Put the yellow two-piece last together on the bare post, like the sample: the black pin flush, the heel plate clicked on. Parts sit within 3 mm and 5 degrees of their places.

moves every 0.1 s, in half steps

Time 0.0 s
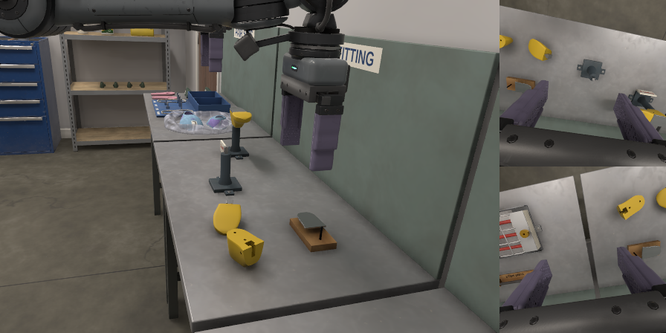C521 R524549377500600500472500596094e434502383 L482535488500600500472500596094e395503498

hold
L493500501
L483500503
L463500509
L442500515
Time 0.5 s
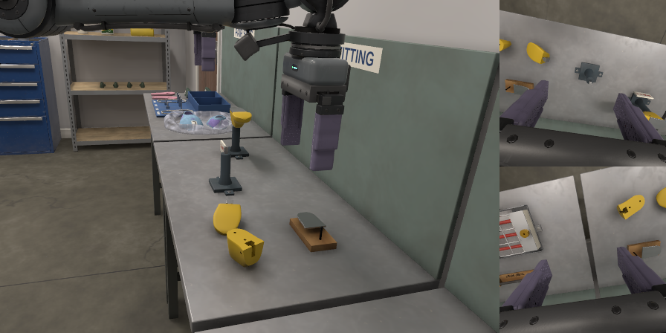C521 R525549377500600500472500596094e434502383 L476535489500600500472500596094e391505499

L423502519
L414502519
L419500517
L433500515
L455500512
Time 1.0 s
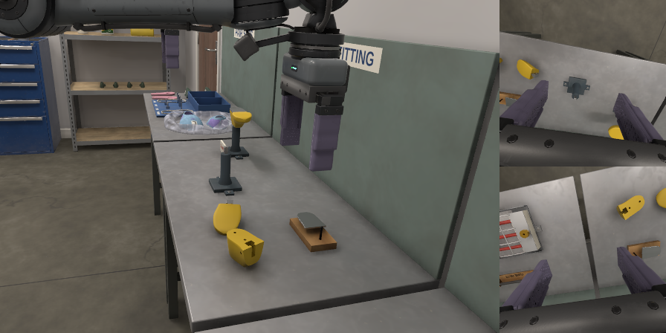C521 R524549377500600500472500596094e434502383 L456535494500600500472500596094e371508501

L472500507e472500493
L485500504e485500489
hold
hold
hold
B502502498
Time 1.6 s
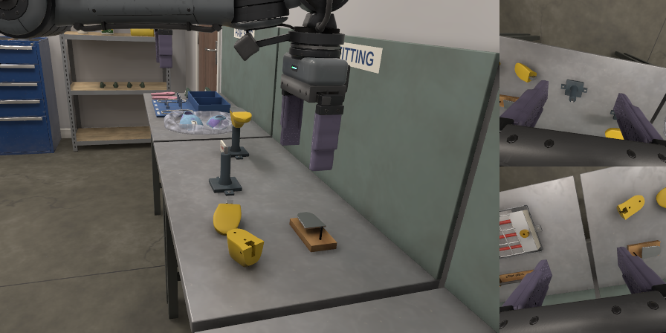C521 R525549377500600500472500596094e434502383 L453535495500600500472500596094e367508500

B507507493
B515514486
B522521479
B529527473
B535532468
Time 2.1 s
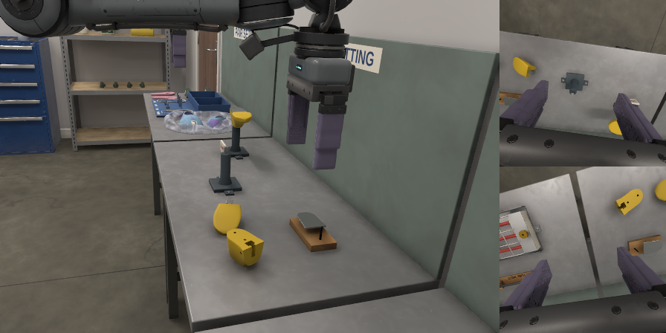C521 R527549379500600500478500598094e437502390 L463535501500600500478500598094e377508512

B540536464
B544539460
B548542456
B549543455
B550544455
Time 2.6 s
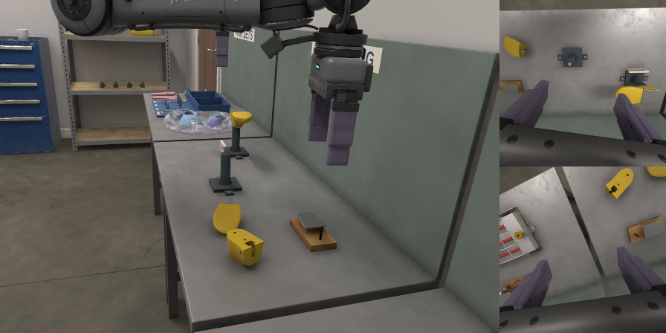C521 R534549384500600500494500600094e447502409 L490535514500600500494500600094e407508538

B550544455
B548542456
B545539458
B540536462
B536532467
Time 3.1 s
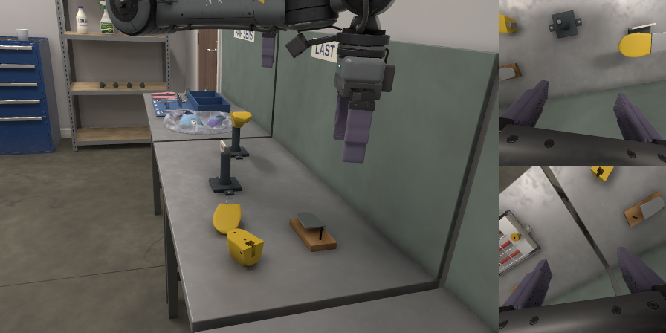C521 R542549387500600500510500599094e461502426 L520535522500600500510500599094e442508560

B530528472
B524522478
B516515484
B509509491
hold
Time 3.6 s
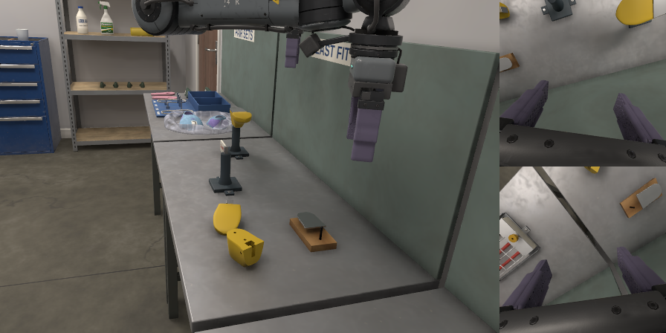C521 R546549388500600500518500598094e468502433 L535535525500600500518500598094e460508568

hold
hold
hold
hold
hold
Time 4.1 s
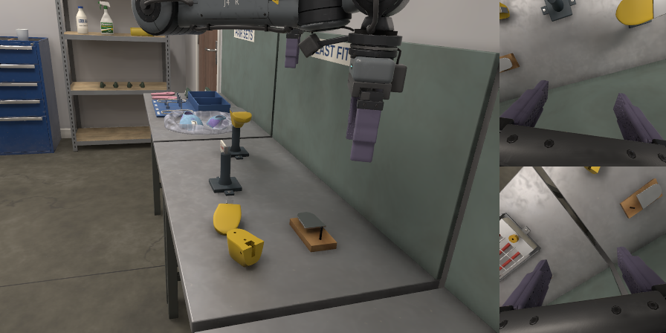C521 R546549388500600500518500598094e468502433 L534535525500600500518500598094e459508568

R501502498498502499500
R500506496496504500500
R498512495493506501500
R499516493490510498500
R497522492488514497500
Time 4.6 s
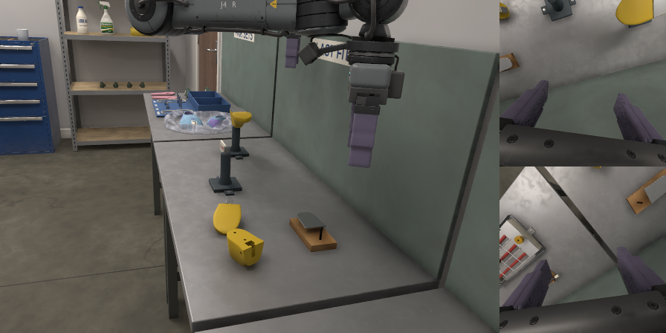C521 R546552386501600494524506597094e465502431 L534535525500600500518500598094e460508568

R497526492486516496500
R496530494485516495500
R494536499486518493500e468502478
R491542505487518490500e465502475
R486548511490518489500e461502475
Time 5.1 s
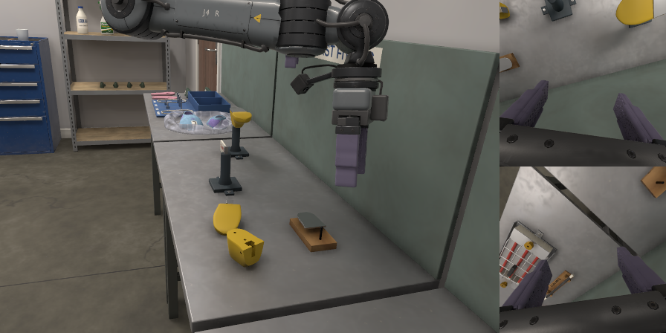C521 R544562386505598480541517590094e457503426 L534535525500600500518500598094e460508568

R481554522496518489500e460500477
R476558528499520488500e460498477
R467560533503520488500e458498476
R456562541509518491500e458496476
R448562544512520494500e460494477
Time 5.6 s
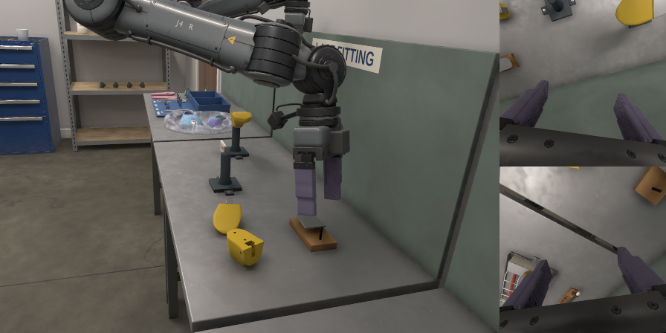C521 R535578396510598480558510581094e446503419 L534535525500600500518500598094e460508568

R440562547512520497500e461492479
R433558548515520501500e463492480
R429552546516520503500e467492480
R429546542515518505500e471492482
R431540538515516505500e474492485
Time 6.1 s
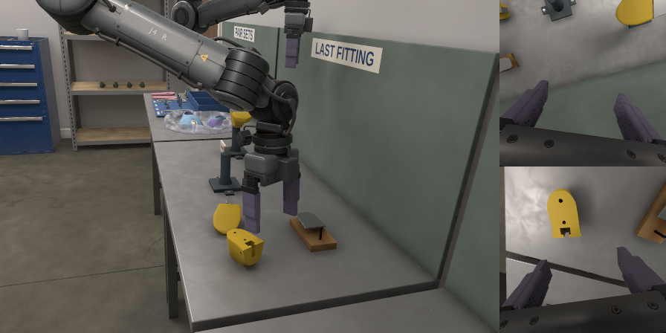C521 R516593408506600492571501570094e436500413 L534535525500600500518500598094e460508568

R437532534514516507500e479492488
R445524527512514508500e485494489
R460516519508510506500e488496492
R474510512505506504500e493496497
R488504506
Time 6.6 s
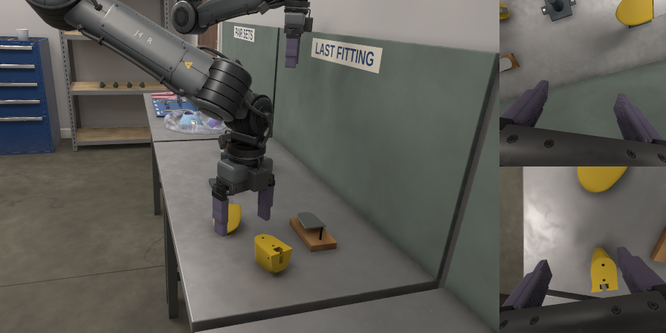C521 R505598414500600500578500563094e432499411 L534535525500600500518500598094e460508568

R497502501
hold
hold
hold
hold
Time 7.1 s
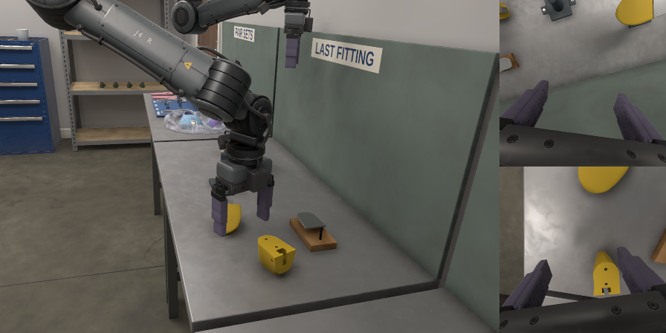C521 R505598414500600500578500563094e432498411 L534535525500600500518500598094e460508568

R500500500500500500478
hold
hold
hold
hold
